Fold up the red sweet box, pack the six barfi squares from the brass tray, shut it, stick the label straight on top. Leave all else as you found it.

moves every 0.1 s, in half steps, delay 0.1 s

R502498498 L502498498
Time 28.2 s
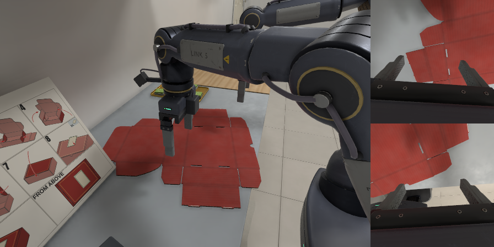C531 R549581433500600500536500593110e624509412 L497583370500600500536500593110e544517308

B500497502
B498488507
B497476515
B496464523
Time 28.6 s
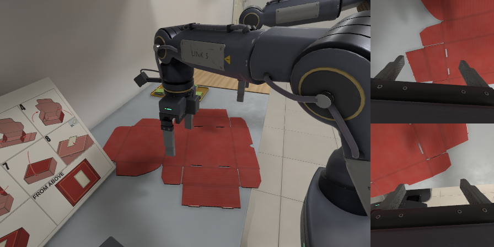C531 R549581435500600500534500594110e624509416 L498583371500600500534500594110e546517310

B495454530
B494446535
B493438539
B493433542
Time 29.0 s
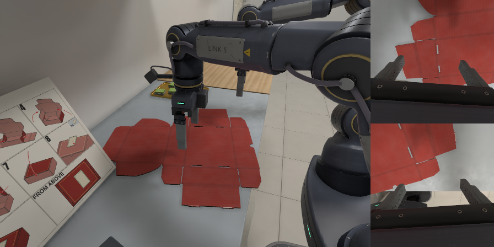C531 R549581448500600500525500597110e625509436 L504583379500600500525500597110e558517323

R502500502 B493432543
B493431545
B493433543
B494438540
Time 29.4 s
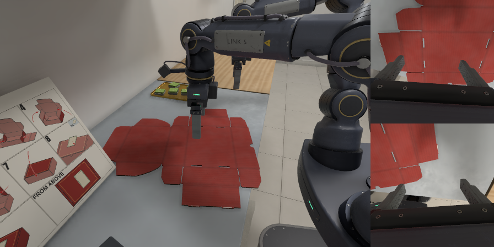C531 R547581464500600500512500599110e624509461 L511583390500600500512500599110e572517341

B495446534
B495454529
B495464523
B497476515
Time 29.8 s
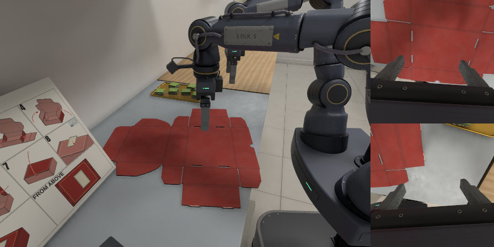C531 R544581475500600500504500600110e621509479 L515583399500600500504500600110e579517354

B499489507
hold
hold
hold
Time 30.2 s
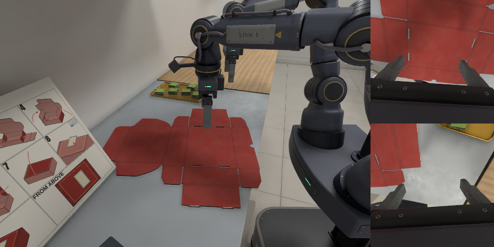C531 R544581476500600500503500600110e621509481 L515583399500600500503500600110e580517356

hold
hold
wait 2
R502490498e498492500 L502490498e498492500
R502474498e498476500 L502476498e498478500
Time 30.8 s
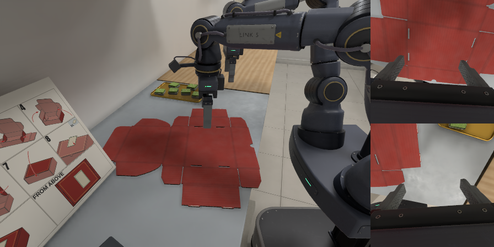C531 R544581476500600500503500600110e621508481 L515583399500600500503500600110e580517356

R502458498e498462500 L502458498e500462500
R502452498e498456500 L502450498e500456502
R502454500e498456500 L502452500e498456502
R502464500e496460500 L502464500e498462500
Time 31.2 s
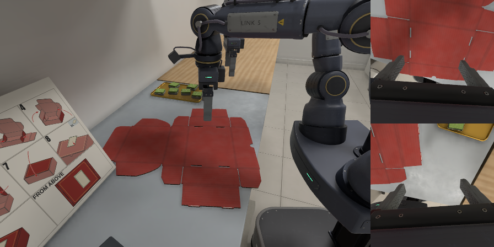C531 R544573476500600500503500600110e621500481 L515574399500600500503500600110e580508356

R502482498e496478500 L502482498e498478500
hold
L502500498
hold
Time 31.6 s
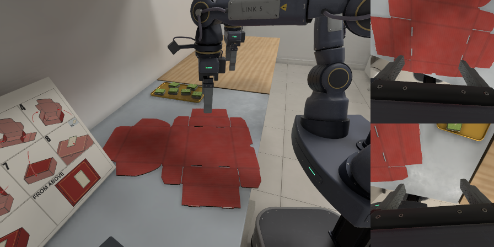C531 R544570476500600500503500600110e621497481 L515571399500600500503500600110e580506356

hold
R467522484500502500460 L484522467500502500460
R432548468500502500460 L463546434500502500460
R410564457500502500460 L450562413500502500460
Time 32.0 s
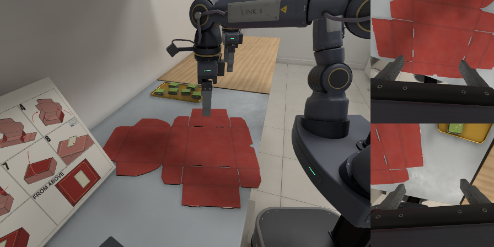C531 R537574474500600500504500600102e613498481 L512576393500600500504500600106e578507354

R410564457500502502460 L452562415500502500460
R414562459500504502460 L458558418500502500460
R414562459500504502460 L456560418500504500460
R414562459500502500460 L454558417500504502460
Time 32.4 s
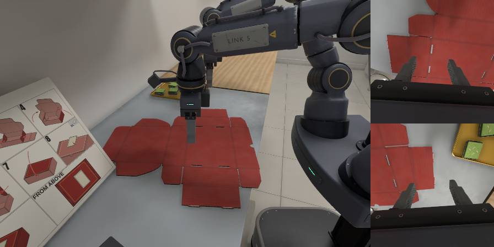C531 R519588465500600500506500600053e592505477 L502589377501600500506500600048e572511348

R412564461500502502460 L454560419500502502460
R420566464502502502461 L458560426500502502466
R432564468502502502500 L465562436
R457568480500502502500 L480566457500502500500
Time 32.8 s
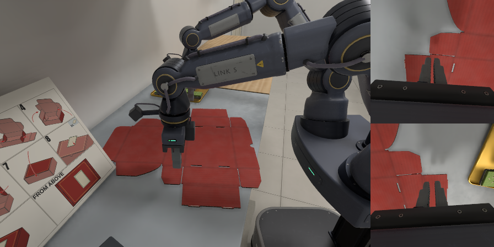C531 R502601458501600501507499600000e574515472 L493602361500600500507500600000e565519343

R480566491 L491566480
R496544500 L500544496
hold
hold
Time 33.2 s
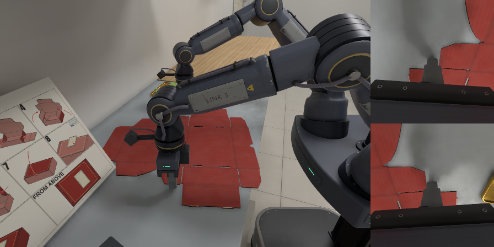C531 R499611457500600500508500600000e569520471 L492611359500600500508500600000e562522342

hold
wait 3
R504496500 L504496500
hold
hold
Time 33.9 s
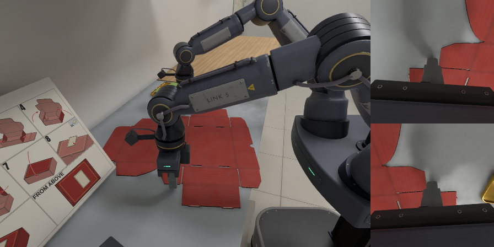C531 R499610457500600500508500600000e570519471 L492611359500600500508500600000e563522342

hold
R502516500 L500516502
R502528500 L500528502
R502524502 L502524502
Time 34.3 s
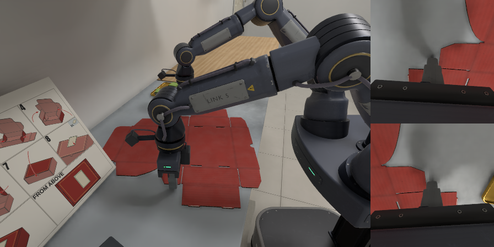C531 R499614457500600500508500600000e569521471 L491614359500600500508500600000e562523342

hold
R502504502
hold
R502504500
R500502494 L504504506
R501500488 L505502512
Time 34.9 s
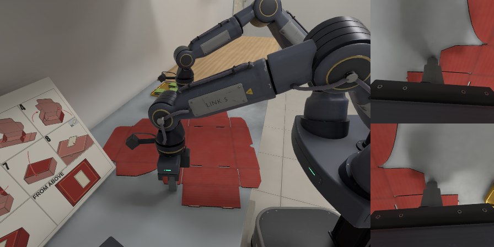C531 R499614457500600500508500600000e568521471 L491614359500600500508500600000e561523342

R501500484 L505500518
R501498486 L505498518502500500500
R501490490 L503492512
R501482488 L503482514
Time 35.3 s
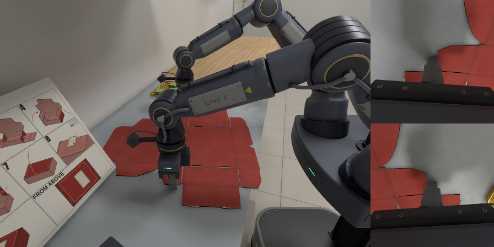C531 R499614455500600501508499600000e568521470 L492614360500600499507501600000e562523343

R501468484 L503468516
R501458480 L505458520
R501456474 L505456526
R501464474 L505464526
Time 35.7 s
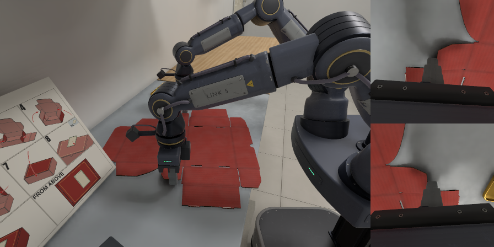C531 R499608454500600502508498600000e570518469 L492608361500600499507501600000e563521344

R502492498 L502492502
R505524524 L499524476
R505548526 L499548474
R503548510 L503550490
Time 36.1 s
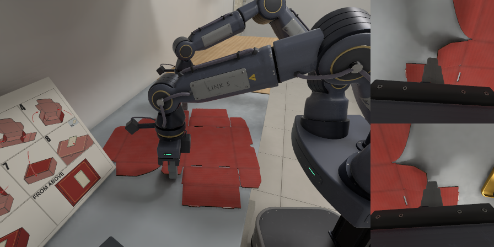C531 R499608456500600501508499600000e570519470 L491608360500600500507500600000e563522343

R503526490 L503528510
R499498482 L503498518
R499472476 L505472522
R499460472 L505460526
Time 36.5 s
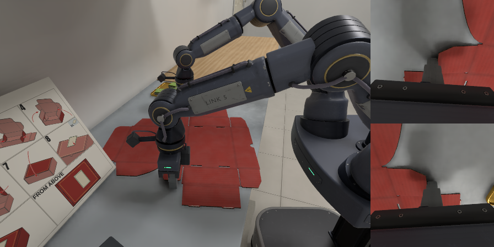C531 R499612455500600501508499600000e569520469 L492612361500600500507500600000e562522344

R500458466 L504458534
R500460460 L506460540
R499468452 L506466546
R499476448 L505474550
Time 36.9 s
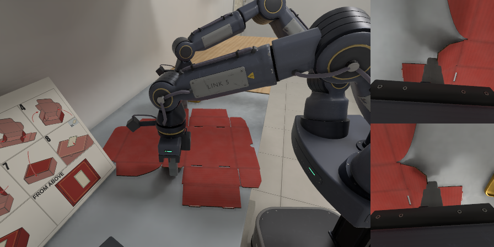C531 R499603450500600501508499600000e570517466 L492604366500600500507500600000e564520346

R499482446 L507482554
R499484452 L505486550
R499494450 L507496550
R499508450 L505508548
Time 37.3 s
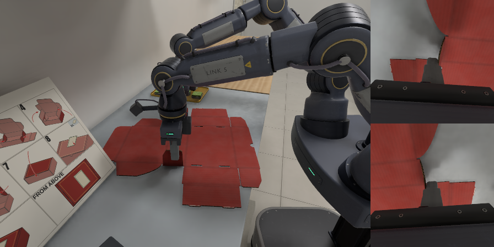C531 R498600439500600500508500600000e569518461 L493600377500600500508500600000e564520352

R497524452 L506522546
R498534456 L506534542
R500538468 L504538532
R501538476 L505538524
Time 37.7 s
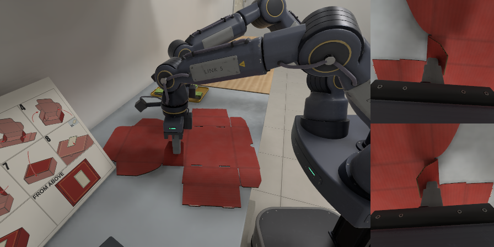C531 R497605430500600500508500600000e566521456 L494606386500600500508500600000e562522356

R501534486 L503532514
R501528490 L504528508
R502514496 L502516502
hold
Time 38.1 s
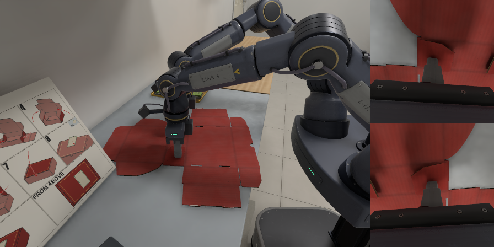C531 R497612427500600500508500600000e564523455 L494612389500600500508500600000e560524358

hold
R511468511e511488517 L509466488
R525434519 L519434477
R551430523 L548428470
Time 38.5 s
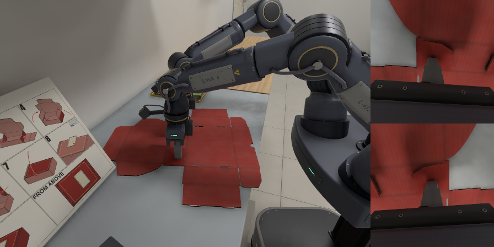C531 R498608428500600500508500600000e567519458 L495608388500600500508500600000e563521356

R577452518 L574452468
R591478525 L584478460
R592492537 L585492450
R590504549 L581504440
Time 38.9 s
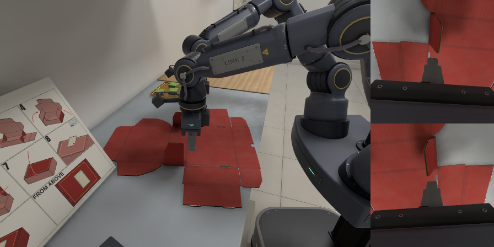C531 R513600433499600500508500600000e581508464 L509600380500600500508500600000e576509347

R585508553 L578510434
R587510555 L578512432
R587512557 L580512432
R585516553 L577514436
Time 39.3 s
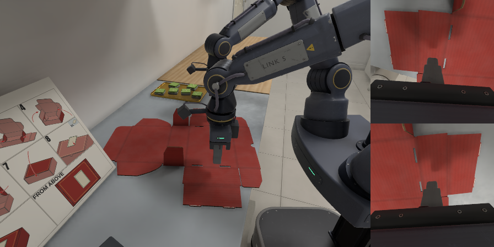C531 R531602444499600500508500600000e595502472 L525602367500600500508500600000e588502338

R578520546 L569520442
R564532533 L556534455
R547542520 L544542472
R526530507 L525530489
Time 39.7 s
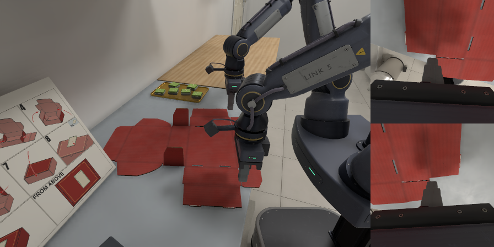C531 R545607453499600500508500600000e602500476 L538608356500600500508500600000e595500333

R510512503 L510512497
hold
hold
R504514502 L506514500
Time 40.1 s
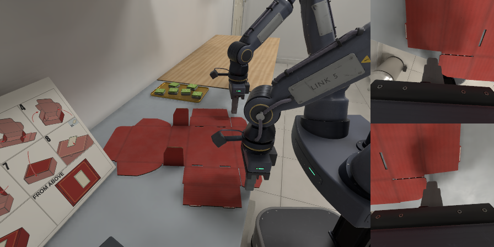C531 R547610453500600500508500600000e602500476 L540610355500600500508500600000e594500333

R508528502 L508528502
R506524496 L508524508
R503508488 L505508512
R501500484 L503502514
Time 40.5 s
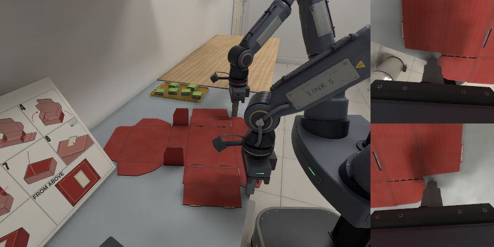C531 R548614453500600500508500600000e599500475 L541614356500600500508500600000e592501334

R501498486 L503500514500500500500
R501492490 L503492512
R501482488498498500500 L503484514
R499468484 L501470516
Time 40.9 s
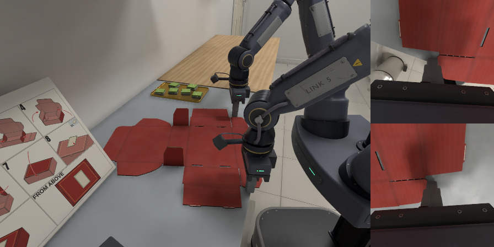C531 R548613452500600501508499600000e600500475 L541613357500600499507501600000e593500334

R499460480 L503460520
R499458476 L503456526
R499464476 L503462524
R502492498 L500492502
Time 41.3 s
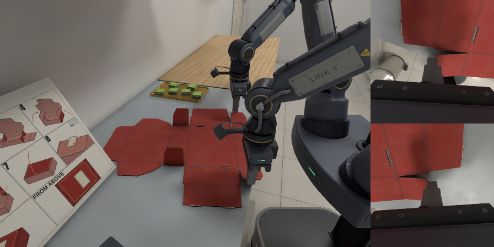C531 R548606450500600502507498600000e604499475 L541606359500600498507502600000e597499334

R503524524 L497524476
R503546526 L499546476
R503548510 L503550490
R503528490 L504530508
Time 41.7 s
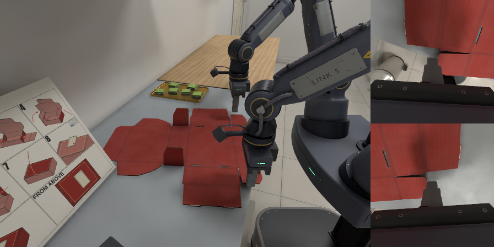C531 R548611453500600500507500600000e601500476 L541611356500600500508500600000e593500333

R501500480 L503500518
R501472478 L505472522
R499460474 L505460526
R500458466 L504456534
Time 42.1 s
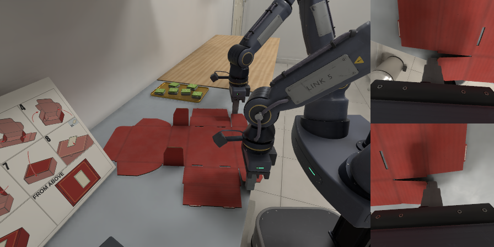C531 R548610451500600501508499600000e602499475 L541610358500600499508501600000e595499334

R498462460 L504462540
R498468454 L504468546
R499476452 L503476548
R497482448 L505482552
